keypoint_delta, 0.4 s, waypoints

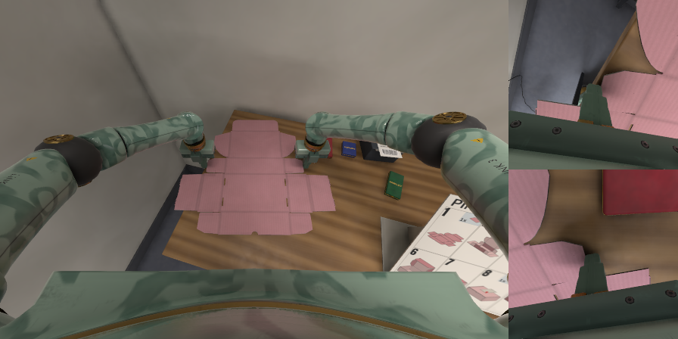R 202 617 418, 2 100 0, 100 -2 -2, 0. L -195 618 420, 0 100 0, 100 0 -1, 0. Base. Head 0 57. Camera 1435, 0 84 54, 100 0 0

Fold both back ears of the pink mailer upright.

R482473504503500501503499502 L510472504502500502493500502 B500500500 E501500
